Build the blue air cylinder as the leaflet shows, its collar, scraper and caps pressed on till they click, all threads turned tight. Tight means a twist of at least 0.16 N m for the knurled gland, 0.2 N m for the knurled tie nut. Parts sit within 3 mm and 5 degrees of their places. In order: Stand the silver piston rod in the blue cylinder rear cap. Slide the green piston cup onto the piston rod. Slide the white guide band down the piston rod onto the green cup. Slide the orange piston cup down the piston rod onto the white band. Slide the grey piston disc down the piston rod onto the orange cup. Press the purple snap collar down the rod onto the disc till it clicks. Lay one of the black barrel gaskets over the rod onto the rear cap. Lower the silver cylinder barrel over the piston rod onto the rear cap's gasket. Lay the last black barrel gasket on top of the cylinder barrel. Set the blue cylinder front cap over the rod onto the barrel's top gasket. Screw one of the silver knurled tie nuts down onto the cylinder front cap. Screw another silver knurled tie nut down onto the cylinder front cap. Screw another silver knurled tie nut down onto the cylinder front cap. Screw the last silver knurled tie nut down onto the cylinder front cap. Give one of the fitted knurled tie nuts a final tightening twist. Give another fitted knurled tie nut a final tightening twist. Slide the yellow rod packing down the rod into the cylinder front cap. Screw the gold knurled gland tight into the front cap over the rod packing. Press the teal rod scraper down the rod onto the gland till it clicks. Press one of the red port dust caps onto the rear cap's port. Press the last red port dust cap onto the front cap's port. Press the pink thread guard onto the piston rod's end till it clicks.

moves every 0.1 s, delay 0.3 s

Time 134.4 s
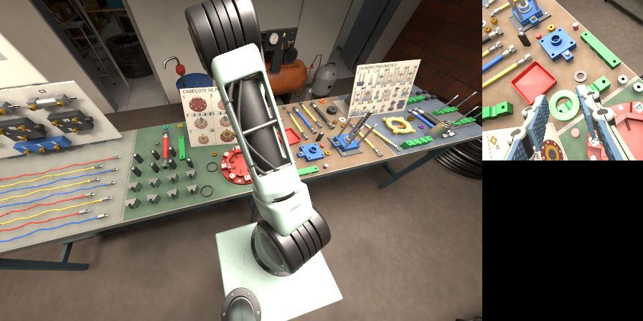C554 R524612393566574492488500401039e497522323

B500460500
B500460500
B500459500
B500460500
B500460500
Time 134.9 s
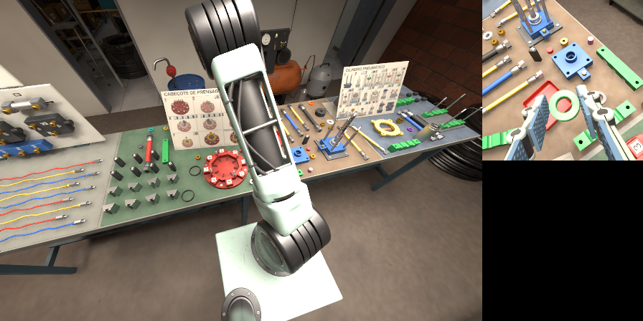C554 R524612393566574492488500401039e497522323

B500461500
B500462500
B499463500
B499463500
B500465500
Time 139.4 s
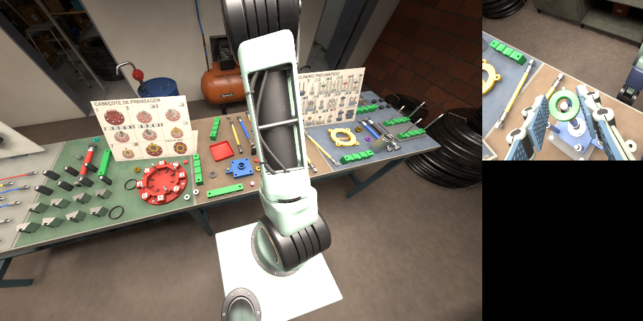C554 R552605376558574466450500413039e507517321

R500545500
R499548500
R499542500
R500535500
R500525500
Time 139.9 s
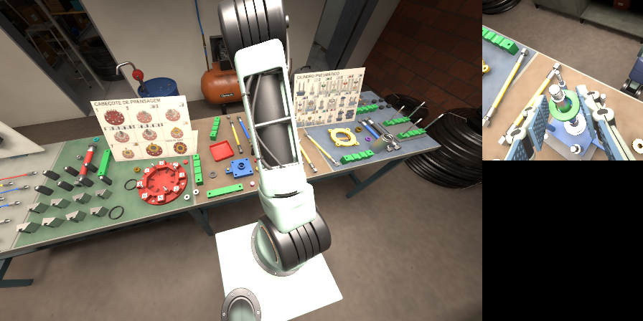C554 R552626376558574466450500414039e505525329

R500516500
R500512499
R500511500
R500511500
R500513500
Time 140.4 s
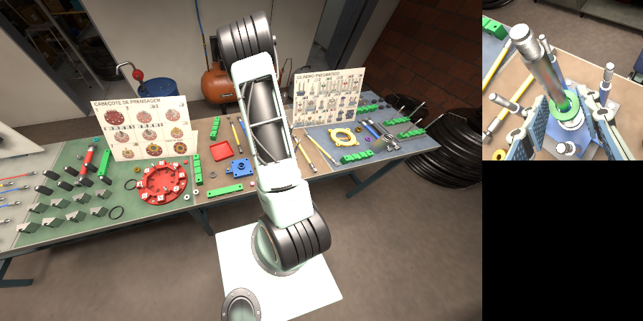C554 R552641377558574467450500413039e504531335

R500516500
R499517500
R500515500
R500511500
R500506500
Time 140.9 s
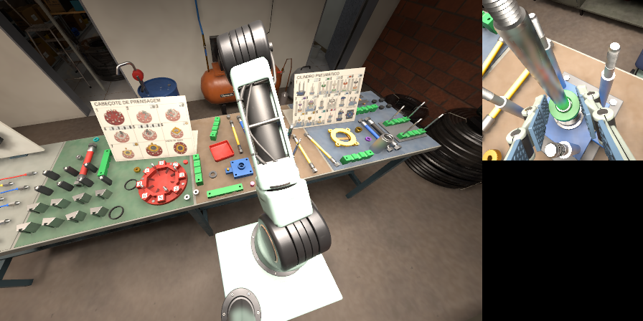C554 R552648377558575467450500413039e503536338

Re496503501
hold
hold
R500500500500500500510
hold
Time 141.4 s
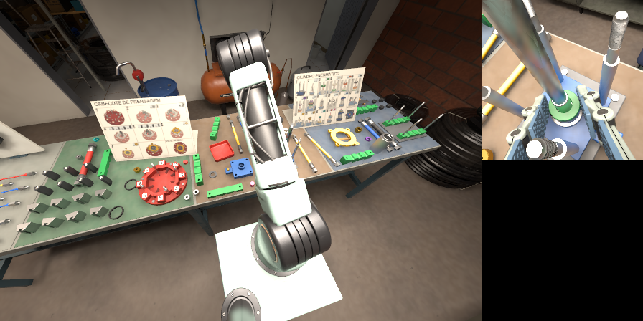C554 R552652377558575467450500413039e502538339

hold
hold
hold
hold
R500489500
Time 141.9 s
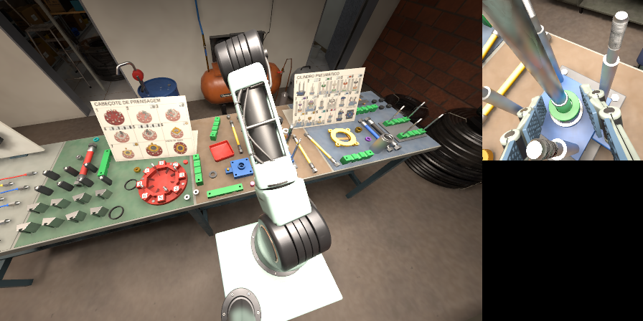C554 R552652377558575467450500413050e502538339

R500477500
R500464500
R500456500
R500449501
R500448500
R500447500
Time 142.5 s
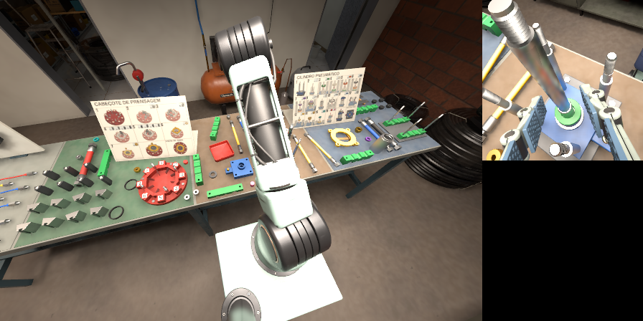C554 R552638377558575467450501413050e503529333

R500446501499500499537
R499447503
R498451508
R496471525500499500500
R495494541499496500500
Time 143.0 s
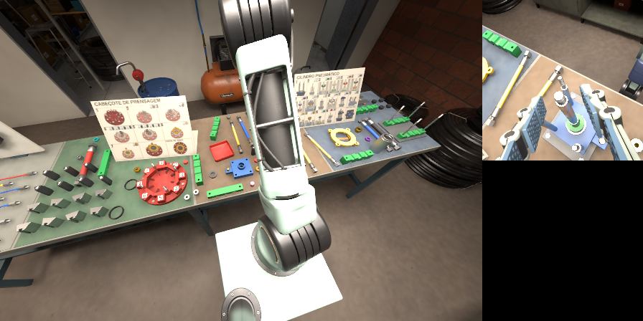C554 R552609377558575467450501413057e507517322

R500518546499489499500
R506532543500481499500
R512537536500477500500
R515541534500475500500
R516544533501474500500
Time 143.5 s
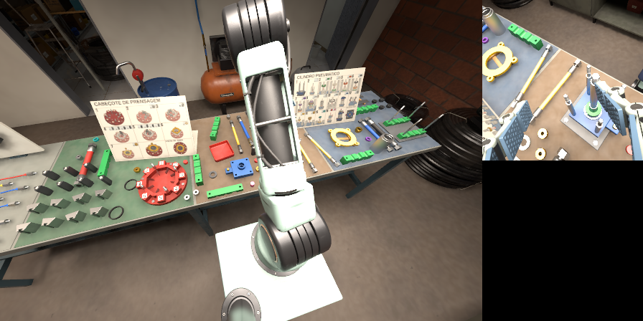C554 R552608395562574476464500407087e507525330

R516543531501474501500
R516544531501473501500
R515544531501474501500
R514541529500475500500e501513510
R513536525501478500500
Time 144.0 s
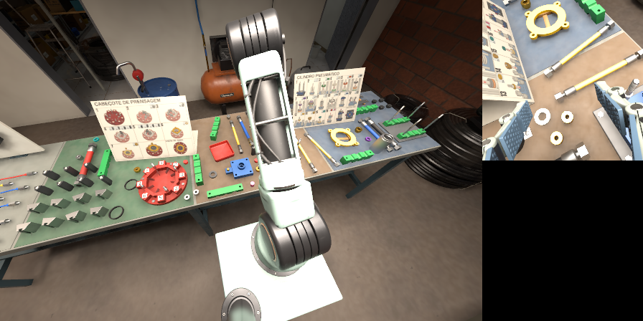C554 R560630413567574506510500400087e508530336

R509530520501482501500
R508524516500485501500
R506517512500489501500
R503511507501494500500
R501505503501497500500
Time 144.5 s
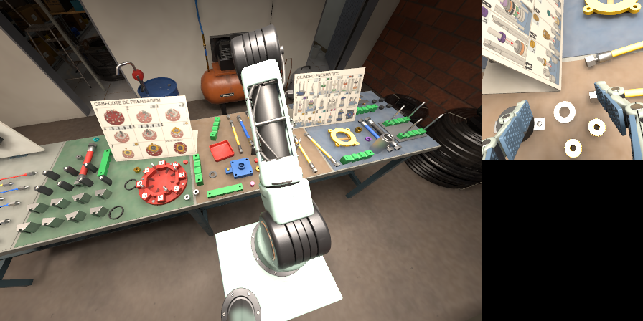C554 R566647426560574529545499411087e510537341

hold
hold
hold
R500510500500500500462
R501519500
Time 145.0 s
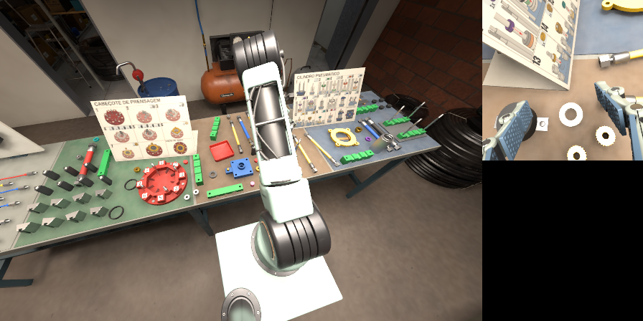C554 R567650428558574533550500413087e510539342

R501524500
R501524500
R500523499
R500522499
R500517500
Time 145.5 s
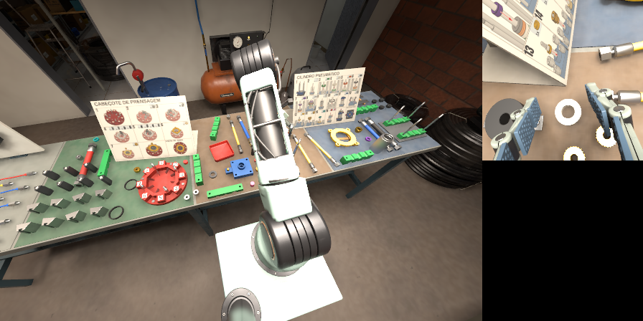C554 R568659428558574533550500413050e508545346

R500511500
R499505500
hold
R500500500
hold
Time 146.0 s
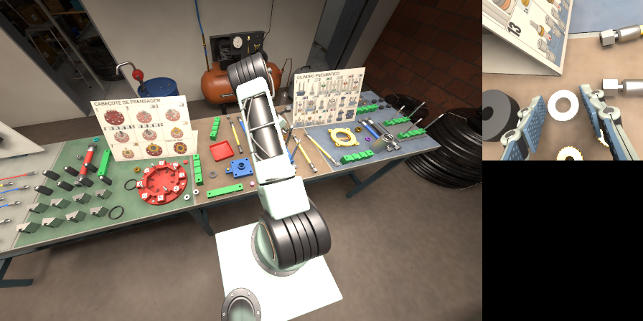C554 R567667428558574533550500413049e506551348

R500500500500500500485
hold
hold
hold
hold
hold
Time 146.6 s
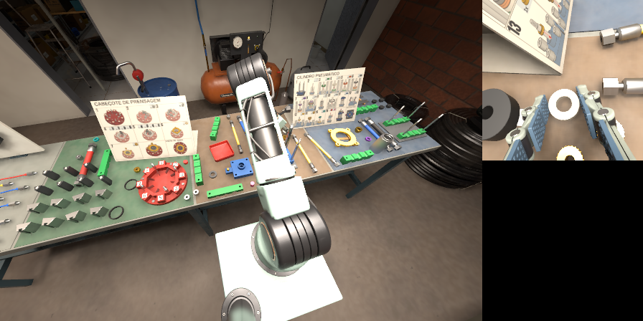C554 R567667428558574533550500413040e506551348

R500500500500500500490
hold
hold
hold
hold
R500489500
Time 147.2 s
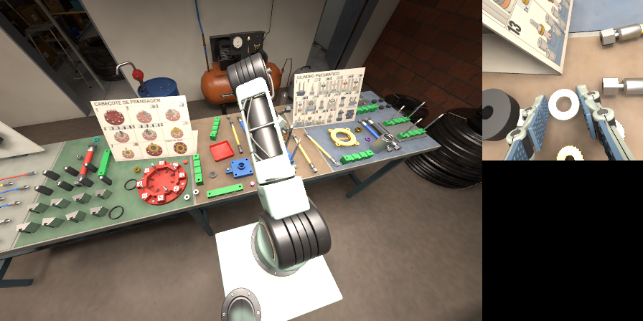C554 R567667428558574533550500413039e506551348

R500477500
R499464498500502500500
R497457494500505500500
R492454486500512500500
R488456478500519500500
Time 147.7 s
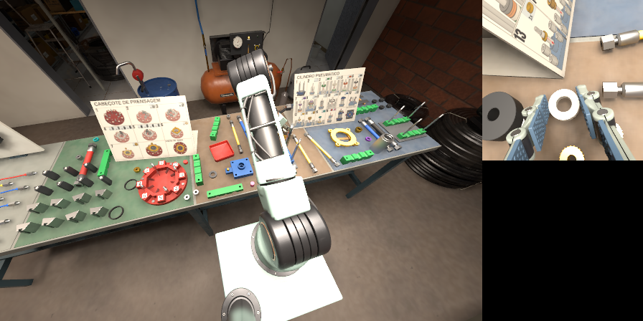C554 R567661427558574533550500413039e508545345

R484457473499523499500
R482458471499525499500
R483458471499526499500
R483459471499526500500
R483458470499526500500
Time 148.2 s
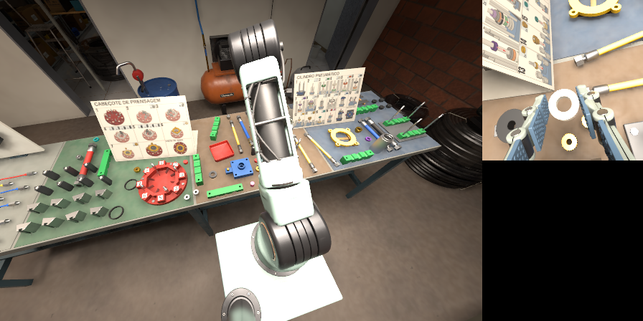C554 R561636417565574516523500403039e507531336

R483459469499526500500
R484459467499525499500
R487463465499523499500
R491468463500520499500
R495475462500516500500
